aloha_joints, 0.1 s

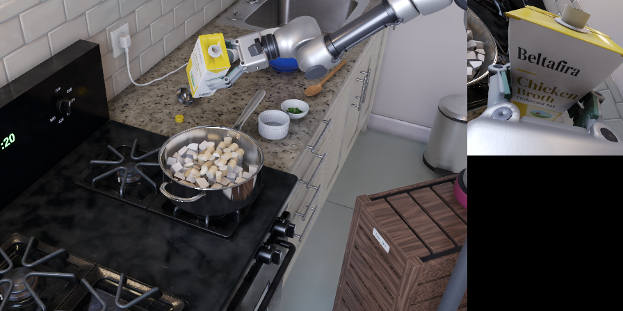R joints -61 22 109 -32 -27 -17, 628 583 251, 24 93 -29, 77 0 64, 86. Camera -500 937 879, 74 -28 -61, -34 -94 2
[-1.063, 0.376, 1.903, -0.566, -0.473, -0.291, 0.76]

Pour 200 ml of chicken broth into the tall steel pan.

[-1.185, 0.384, 1.862, -0.222, -0.425, -0.671, 0.72]
